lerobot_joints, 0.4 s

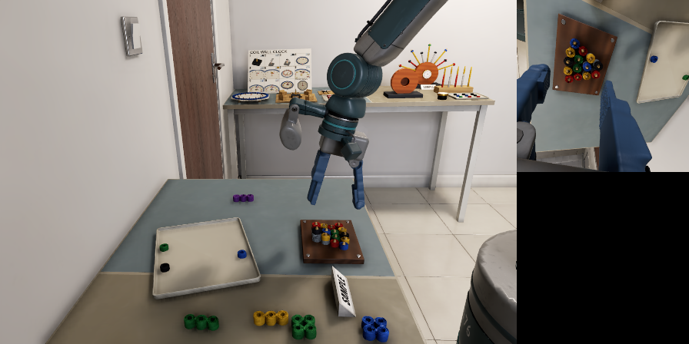R joints 22 11 130 16 27 47, 447 -138 99, 24 4 -97, 96 12 25, 76. Torso joints 72. Base. Camera 426 544 432, 19 -91 -38, -98 -19 -3
{"j1.pos": 22.5, "j2.pos": 11.3, "j3.pos": 129.9, "j4.pos": 16.1, "j5.pos": 27.3, "j6.pos": 46.6, "grip.pos": 85, "t1.pos": 72.2, "forward.pos": 0.0, "left.pos": 0.0, "turn_left.pos": 0.0}

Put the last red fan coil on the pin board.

{"j1.pos": 22.5, "j2.pos": 5.7, "j3.pos": 128.7, "j4.pos": 13.2, "j5.pos": 34.1, "j6.pos": 49.9, "grip.pos": 100, "t1.pos": 72.1, "forward.pos": 0.1, "left.pos": 0.0, "turn_left.pos": 0.0}
